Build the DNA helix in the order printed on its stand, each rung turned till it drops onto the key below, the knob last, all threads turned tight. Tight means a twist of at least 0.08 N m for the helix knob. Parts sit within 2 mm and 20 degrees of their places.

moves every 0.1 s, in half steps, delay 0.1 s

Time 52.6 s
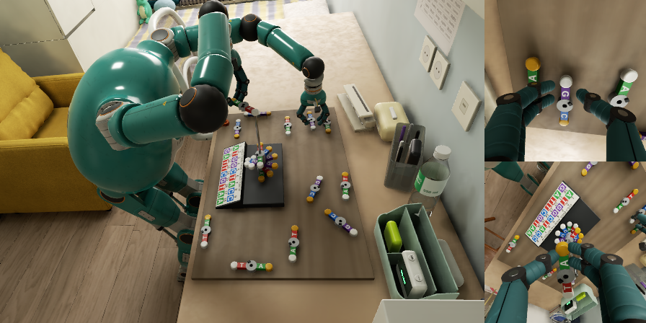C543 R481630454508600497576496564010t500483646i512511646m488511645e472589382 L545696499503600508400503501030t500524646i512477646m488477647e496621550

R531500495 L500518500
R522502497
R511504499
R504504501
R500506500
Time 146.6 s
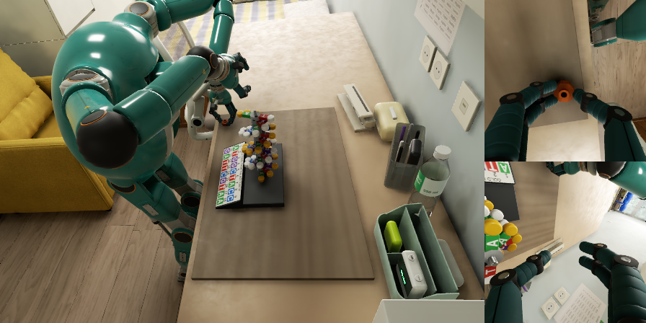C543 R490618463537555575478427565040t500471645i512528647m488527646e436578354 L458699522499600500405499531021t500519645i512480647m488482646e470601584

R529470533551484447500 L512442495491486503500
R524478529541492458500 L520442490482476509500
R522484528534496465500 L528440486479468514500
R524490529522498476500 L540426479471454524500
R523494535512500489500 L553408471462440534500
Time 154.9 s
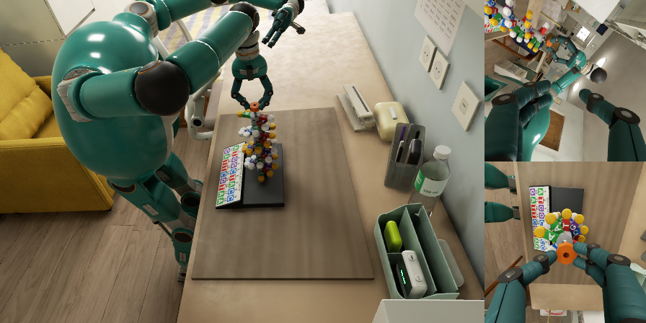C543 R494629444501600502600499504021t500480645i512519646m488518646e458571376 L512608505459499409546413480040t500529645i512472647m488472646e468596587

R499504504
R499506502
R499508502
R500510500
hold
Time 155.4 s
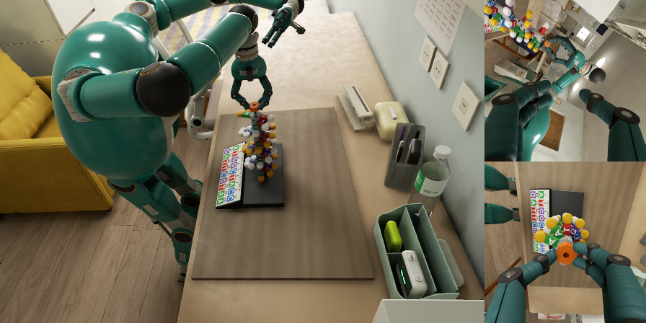C543 R494631445502600504600498505021t500480645i512519646m488518646e458572376 L512608505459499409546413480040t500529645i512472647m488472646e468596587

hold
hold
R500504500
R500508500
R500508500
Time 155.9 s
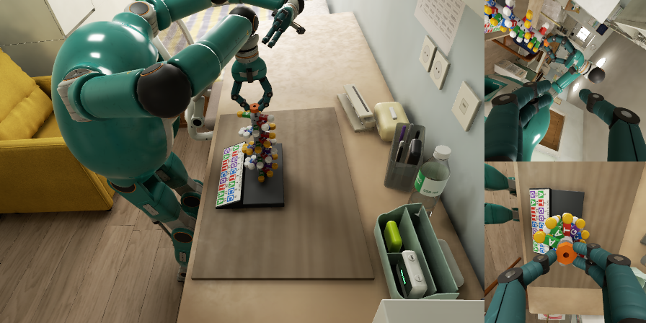C543 R494631445502600504600498505021t500480645i512519646m488518646e458572376 L512608505459499409546413480040t500529645i512472647m488472646e468596587

R502506501500508500500
R501504503500550500500
R499504502500594500500e498484506
R501504504500612500500
R501504504500616500500
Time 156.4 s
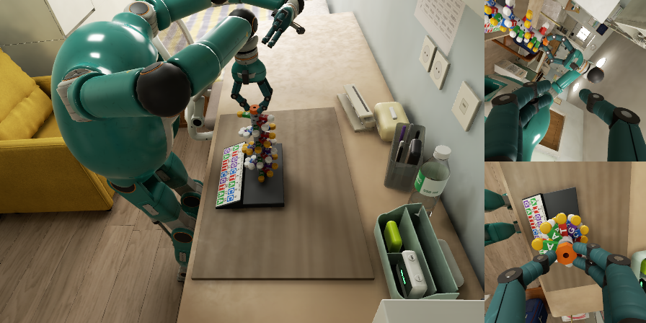C543 R494633445503600503595498469021t500480645i512518646m488517646e458571376 L512608504459499409546413480040t500529645i512472647m488472646e468597587

R501504504500616500500e500480513
R503504505500618500500
R503504505500618500500
R503504505500610500500
R503504503500568500500
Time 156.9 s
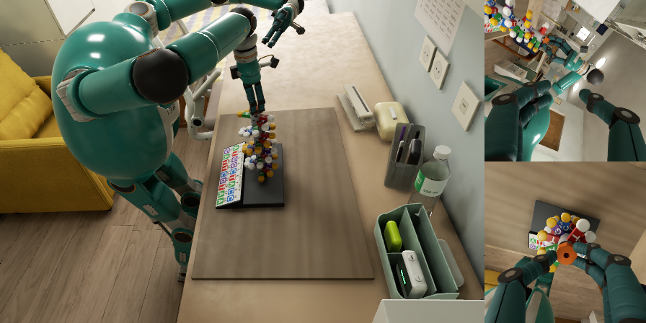C543 R494633445503600499516499401021t500480645i512519646m488518646e458566379 L512608504459499409546413480040t500529645i512472647m488472646e468597587

hold
R501504503501504498500
hold
hold
Rt500511496i500488496m500493498
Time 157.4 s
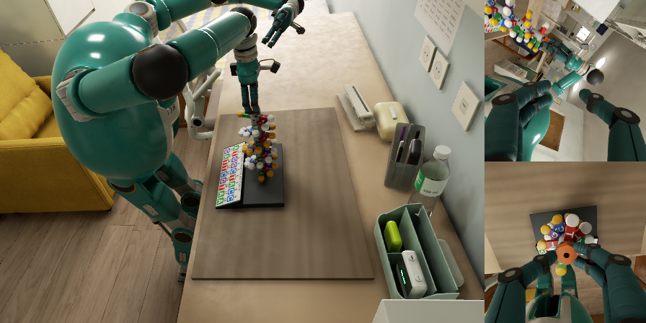C543 R494633445503600498486499401021t500481645i512519646m488518646e458565380 L512608504459499409546413480040t500529645i512472647m488472646e468597587

R501504503502496501500t500504499i500496499m500497499
R501504503502492501500t500499500i500501500m500501500
R501504503500486500500t500498500i500502500m500502500
R501504503500470500500t500496500i500502500m500503500e500500500
R502502501500452500500t500496500i500503500m500503500
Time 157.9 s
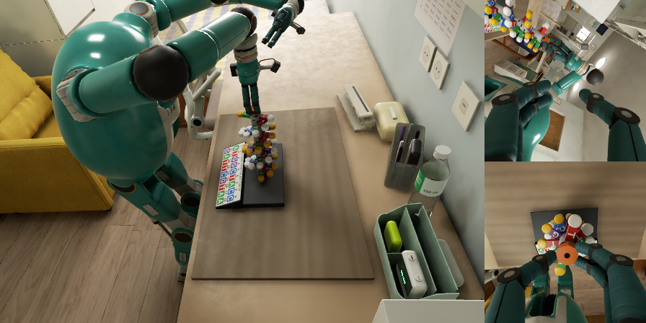C543 R494633446503600499495499400025t500479645i512522646m488521646e458566380 L512608505459499409546413480040t500529645i512472647m488472646e468597587

R500500500500426500500t500497500
R501500498499402502500m500502500
R501500498499390502500e502516492
R501500498499388502500m500501500
R499500497499388502500t500499500m500501500
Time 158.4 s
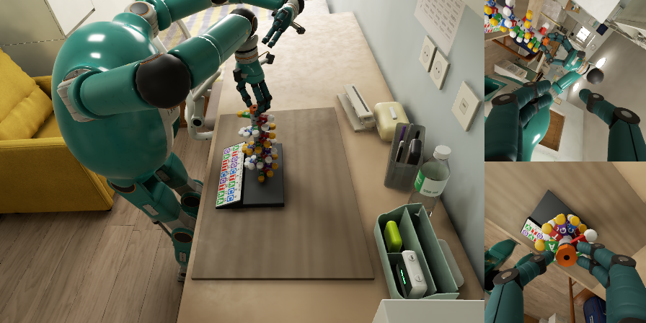C543 R494633445503600501571499429031t500476645i512525646m488524646e458569378 L512608505459499409546413480040t500529645i512472647m488472646e468596587

R501500498499390502500t500498501i500501500m500501500
R501500498499390502500e503512499
R501500498500388500500m500501500
R501500498498388499500
R501504498497388501500
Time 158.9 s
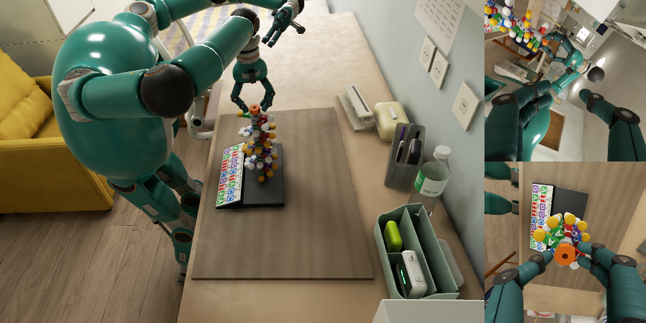C543 R494633445501600502596499527034t500474646i512525646m488525646e459573377 L512608505459499409546413480040t500529645i512472647m488472646e468596587

R501500498498390499500e506510502
R502500501498390499500
R500500500498388499500
R500500500500388500500e503510499
R501500498500388500500
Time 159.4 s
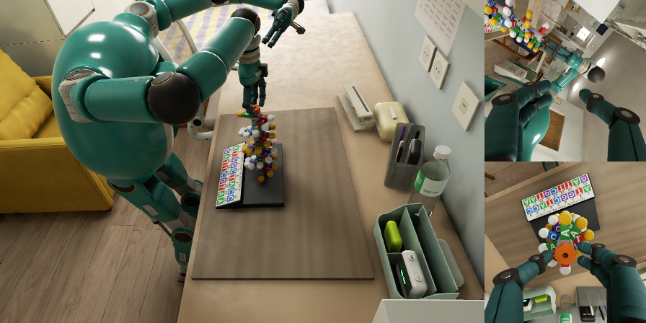C543 R494633445500600500524499597035t500474646i512525646m488525647e461577377 L512608505459499409546413480040t500529645i512472647m488472646e468597587

R503500499500388500500
R502500501500388500500
R501500503500390500500e503508503
R500502500500390500500
R500500500500388500500
